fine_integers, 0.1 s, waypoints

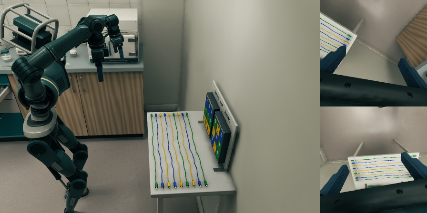R 359 -320 522, 0 0 -100, 0 100 0, 110. L 468 115 423, 12 6 -99, -23 97 3, 110. Base. Camera 395 -1337 1016, 19 80 -56, 98 -22 1
35901,-31955,52194,-8,31413,21,11000,46807,11506,42321,-3490,29993,657,11000,0,0,0

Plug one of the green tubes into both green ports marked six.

35895,-31947,52213,-11,31418,11,11000,53190,23345,29000,-6943,27008,1234,11000,-1,-1,0
